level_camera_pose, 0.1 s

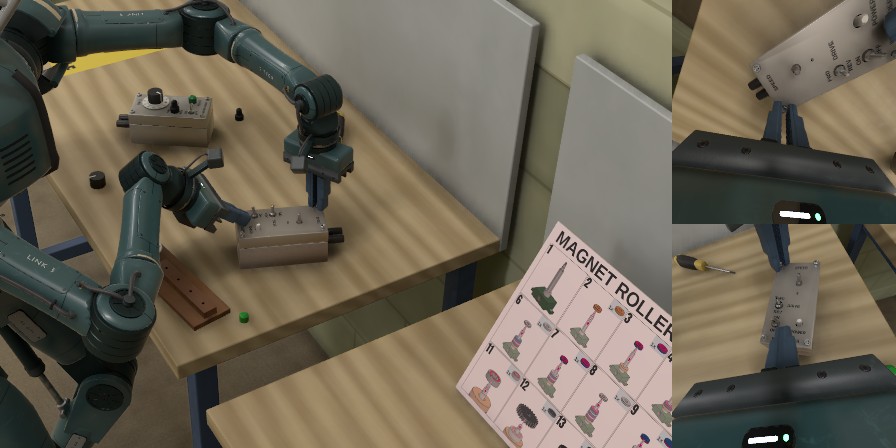R -135 1165 1458, 67 66 35, 46 0 -89, 0. L -8 1167 1510, 0 100 1, -83 0 56, 8. Base. Camera 1247, 1 63 78, 100 -2 0
R466791615567566535546500411000 L498792627500600501417500556008 B500500500

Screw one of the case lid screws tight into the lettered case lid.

R466793614566567534546500411000 L498792627500600500453500588006
